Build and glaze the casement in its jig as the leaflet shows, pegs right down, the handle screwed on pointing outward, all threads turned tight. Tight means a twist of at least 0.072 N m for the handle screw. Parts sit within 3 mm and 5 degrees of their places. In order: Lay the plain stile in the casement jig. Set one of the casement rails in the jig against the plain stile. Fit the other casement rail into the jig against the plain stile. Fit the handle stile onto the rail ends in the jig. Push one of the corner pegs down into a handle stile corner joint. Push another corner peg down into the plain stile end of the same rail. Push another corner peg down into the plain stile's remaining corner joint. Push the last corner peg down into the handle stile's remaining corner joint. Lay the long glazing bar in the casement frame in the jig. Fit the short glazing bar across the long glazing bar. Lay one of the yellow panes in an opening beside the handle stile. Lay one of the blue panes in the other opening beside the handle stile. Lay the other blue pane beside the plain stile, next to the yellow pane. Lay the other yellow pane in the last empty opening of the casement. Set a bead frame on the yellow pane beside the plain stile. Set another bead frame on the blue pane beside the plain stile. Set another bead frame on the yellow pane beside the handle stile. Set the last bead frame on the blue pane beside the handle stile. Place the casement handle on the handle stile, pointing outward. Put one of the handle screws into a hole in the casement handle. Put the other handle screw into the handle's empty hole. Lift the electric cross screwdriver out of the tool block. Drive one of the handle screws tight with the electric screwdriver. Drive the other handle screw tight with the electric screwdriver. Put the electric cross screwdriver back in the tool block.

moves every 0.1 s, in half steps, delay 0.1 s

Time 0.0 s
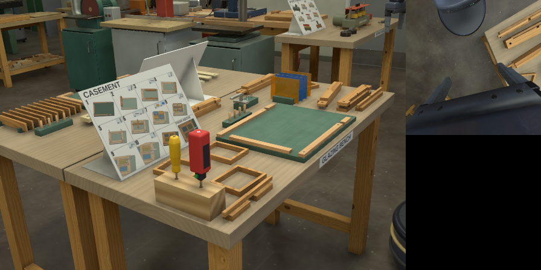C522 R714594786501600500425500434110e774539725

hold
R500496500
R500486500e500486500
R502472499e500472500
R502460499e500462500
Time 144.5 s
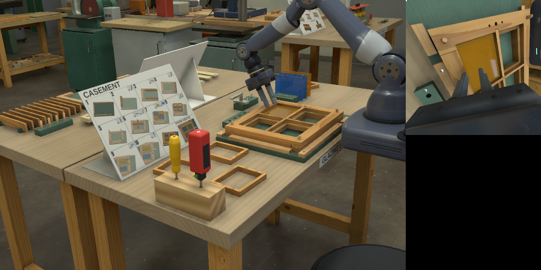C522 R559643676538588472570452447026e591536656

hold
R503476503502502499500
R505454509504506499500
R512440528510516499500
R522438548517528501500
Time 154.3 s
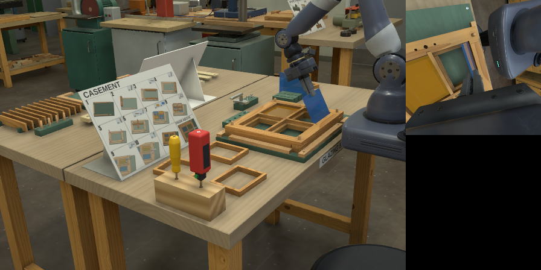C522 R593627650538588472570453446003e617511637

R502502499
hold
hold
hold
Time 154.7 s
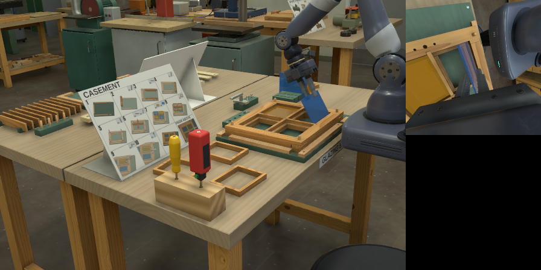C522 R593628650538588472570453446022e617511637

hold
R501502502
R493510506
R485520513
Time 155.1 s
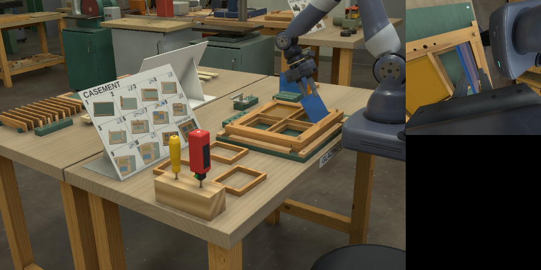C522 R593629650538588472570453446026e616511638

R482526516
R482528516
R485530513
R487532512
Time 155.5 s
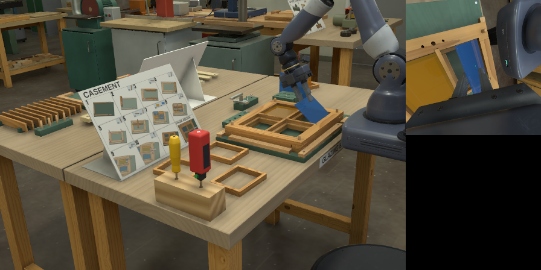C522 R589635653538588472570453446026e611515641

R488532510
R490530509
R492522507
R492510507
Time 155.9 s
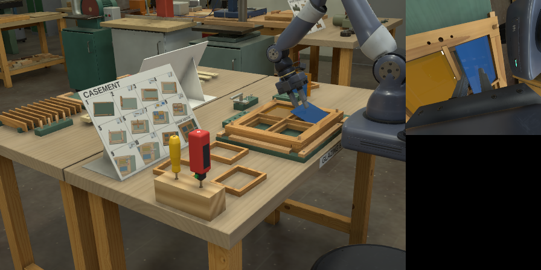C522 R586642655539588472570452446026e605520645

R492502507
R493500506
R494498508
R494498508
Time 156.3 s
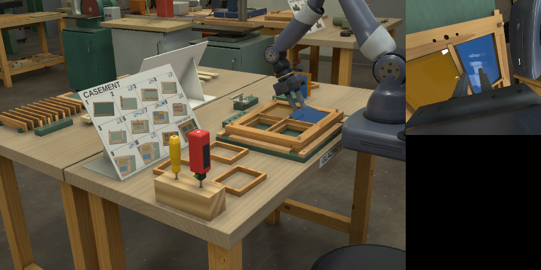C522 R584643657538588472570453446026e603521647

hold
R500500500
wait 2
R501480504
R503464510502504501500
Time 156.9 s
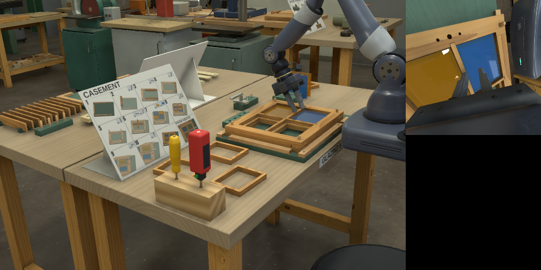C522 R583643658538588472570453446026e602522647

R507470529508514500500
R508484554513524500500
R510486585521536500500
R514486604527546500500
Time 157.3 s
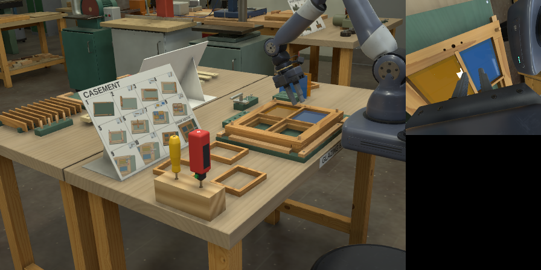C522 R584637664535590473564456437026e607519648

R516486616527552500500
R515486621528554502500
R515486623526556503500
R515484621524556505500
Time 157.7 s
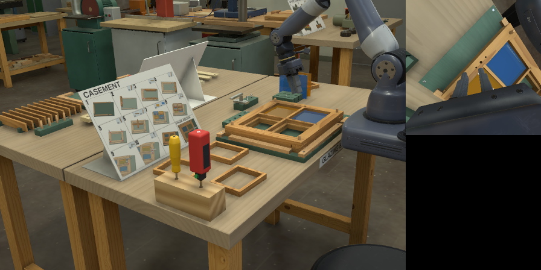C522 R586634689526595480534472410026e614519656

R515484623524556505500
R515484623523556506500
R515484621521558508500
R514486617517556509500
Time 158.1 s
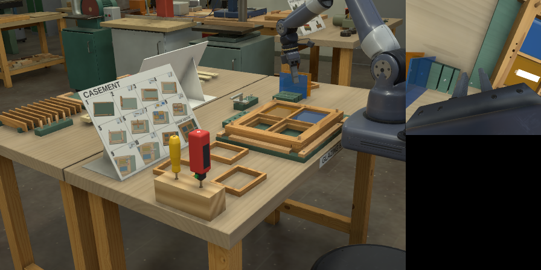C522 R590631716515598488494489401026e619523665

R513486609515552510500
R511486601514548511500
R509488581511540509500
R508492562509532508500
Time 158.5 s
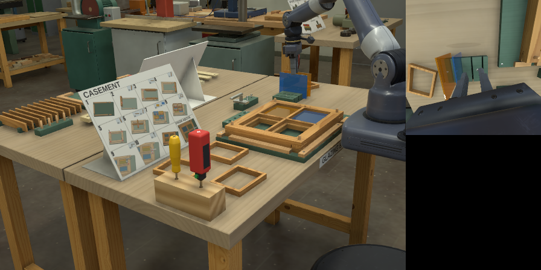C522 R593628740505600495455498411026e622529675

R507494544506522505500
R504494528505512503500
R501496512502506501500
hold
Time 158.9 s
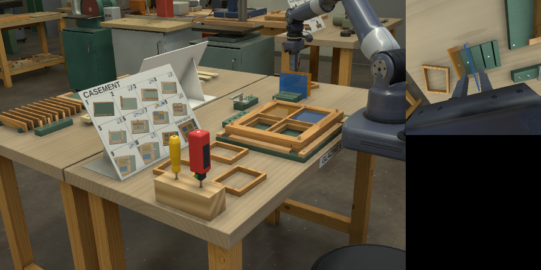C522 R594627751501600499440500420026e624533680

hold
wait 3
R501498496
hold
hold
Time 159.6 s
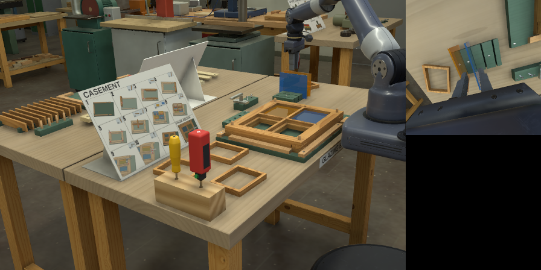C522 R594626751501600500439500420026e624533680

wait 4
R502520499
R500542500
R500544500501500502500
R501532498
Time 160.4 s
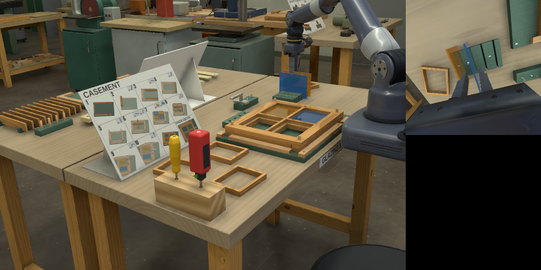C522 R594631751501600499439500420026e623535681

R501514498
R501504498
hold
R502498499500500500474
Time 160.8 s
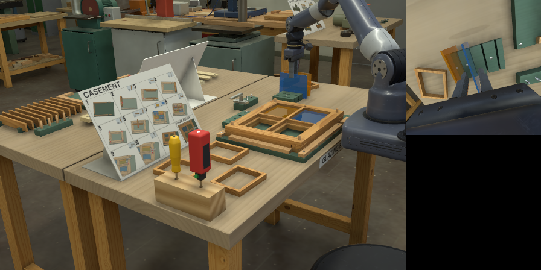C522 R594635751500600500439500420026e623536682

hold
hold
hold
hold
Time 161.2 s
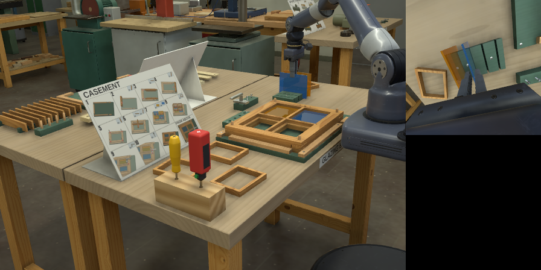C522 R594635751500600500439500420006e623536682

hold
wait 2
R501474498
R501448496500498500500
R495438485499494498500
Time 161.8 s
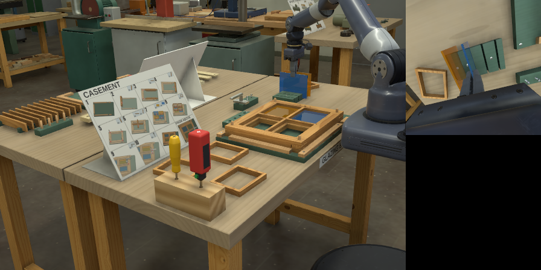C522 R594634751500600499439500420003e623535682

R489442470499488496500
R481434449496480495500
R472424427494472493500
R465430410492466494500
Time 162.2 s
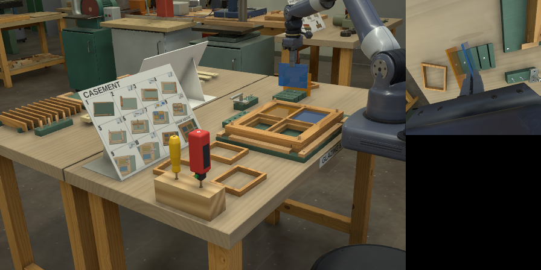C522 R591621745502600498447500415003e623529675

R461444397490462493500
R458468392487458491500
R454486386487456491500
R453496384485456492500
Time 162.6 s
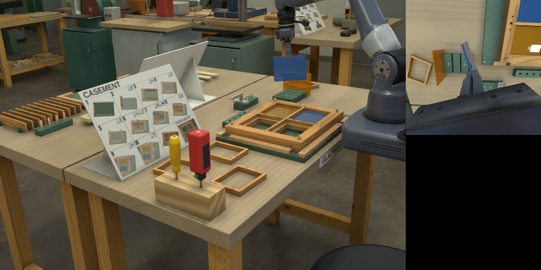C522 R583609724509599493473496404003e621520662

R455498382484454494500
R456498386484456494500
R456498386484456494500
R454498386482456497500
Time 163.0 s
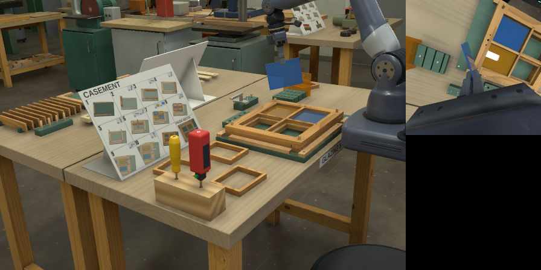C522 R572608699518597487506486401003e616516651

R453498383480456497500
R454498386479458498500
R454498386479458498500
R457506390479460498500
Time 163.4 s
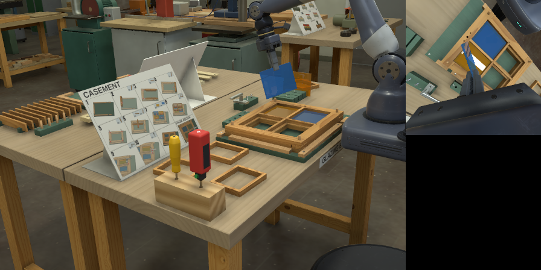C522 R561608674526595481537472411003e610515643

R458518392477460499500
R460536401479464500500
R467548416482470501500
R474548433484476501500
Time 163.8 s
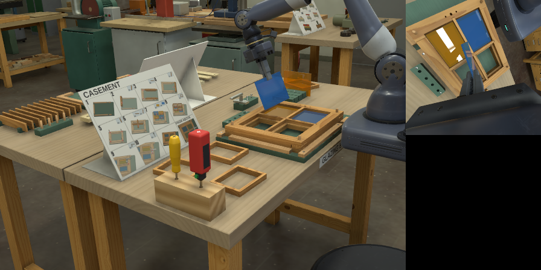C522 R552612651534591475560459431003e602519637

R481540449488482501500
R488530466492488500500
R494518479496494499500
R497506490
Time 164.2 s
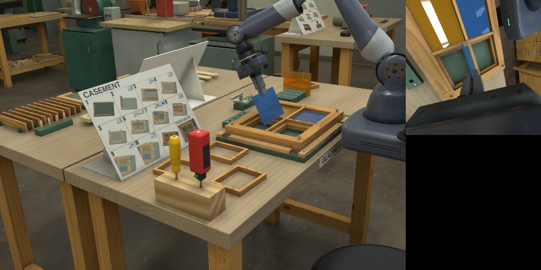C522 R547622639537589472569454445003e594524634

hold
R502498501
hold
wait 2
R503498503
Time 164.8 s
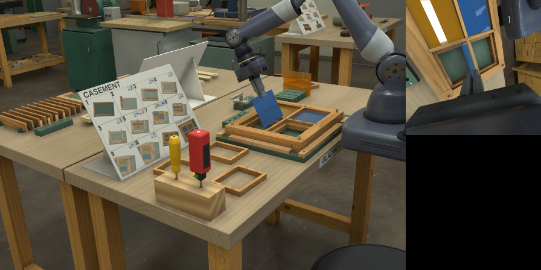C522 R546623638538588472570453446003e593524634

hold
R505498503
hold
hold
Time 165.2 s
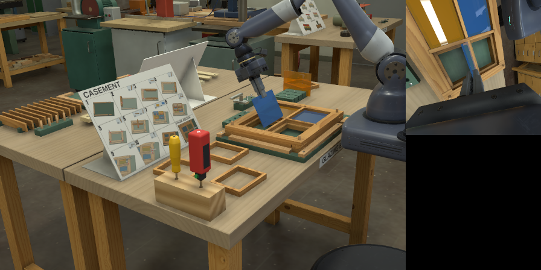C522 R547623638538588472570453446003e593524634

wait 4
R501502502496498501500
R499504502
R499506502497500503500
R501504502497500503500
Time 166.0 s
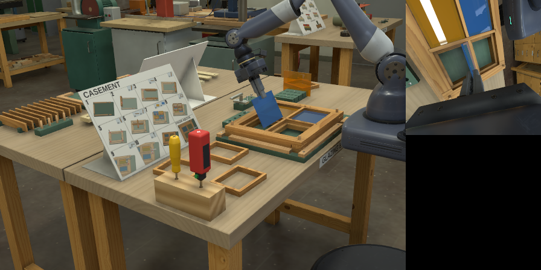C522 R546624638537588471571453447003e592525634

R505502503
R506500505
R505502503
R502502499
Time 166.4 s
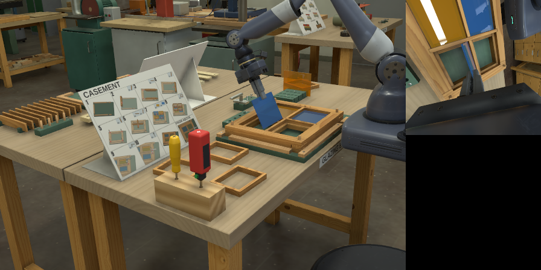C522 R546625639536588470571453448003e592525635

R501504498501500498500
R501504496503500497500
hold
hold
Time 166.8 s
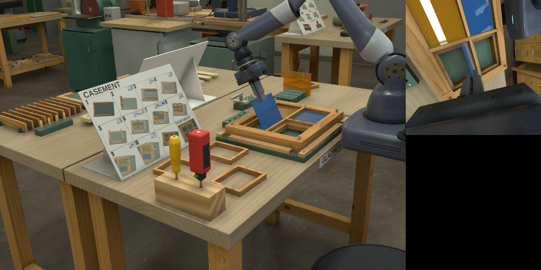C522 R546626638538588471570452447003e591526635

hold
R504504499
R504508499
R504508499
R502506501500500500523
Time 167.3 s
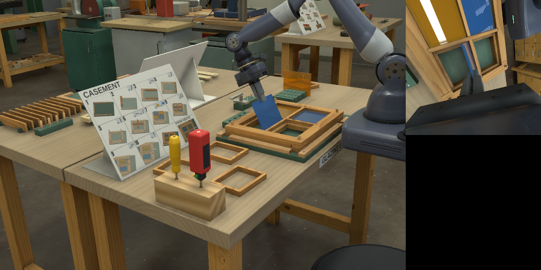C522 R546627638538588471570452447003e591526635

hold
hold
R504498499
hold
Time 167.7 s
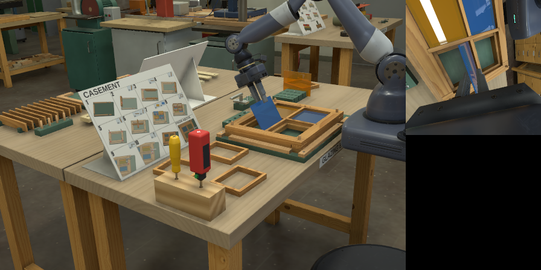C522 R546628638538588471570452447021e590527635

hold
R501500502
R493510506
R485520513
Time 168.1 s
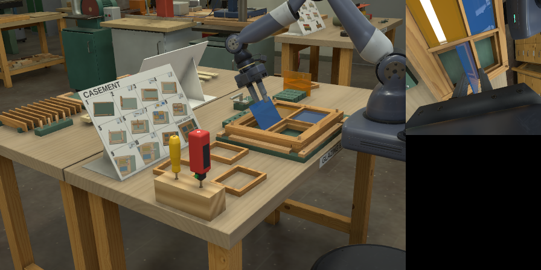C522 R546629638538588471570452447026e590527635

R482526516
R484528515
R485530513
R487530512
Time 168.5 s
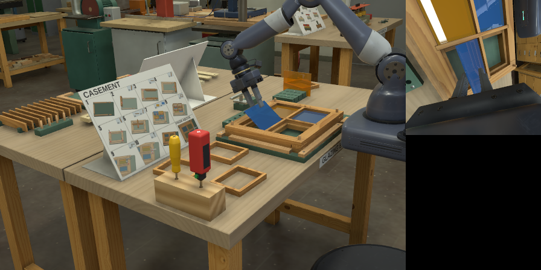C522 R542635641538588471570452447026e586532637

R490530509
R490530509
R492522509
R494512508
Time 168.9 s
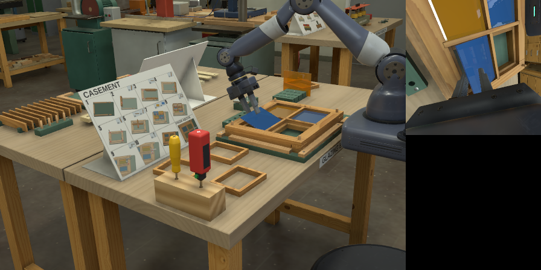C522 R539642644538588471570452447026e582538639

R493504506
R493500506
R493498506
R495496506
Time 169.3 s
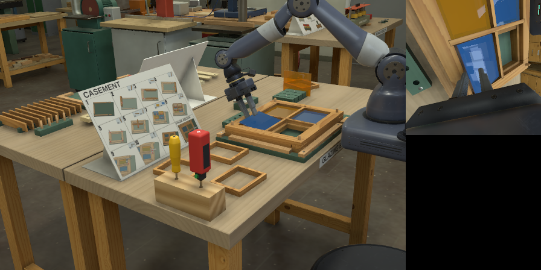C522 R537643645538588471570452447026e580540640

R497498505
hold
hold
hold
R505480503501502502500
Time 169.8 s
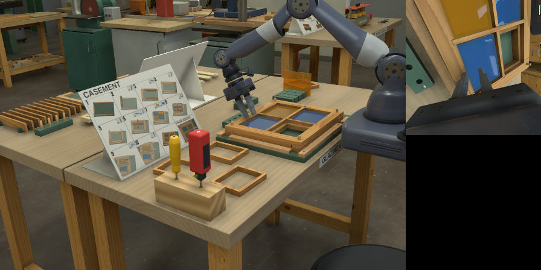C522 R536643646538588471570452447026e579541641

R509464510502504501500
R520468532508510500500
R533484555512520499500
R548488584516530499500
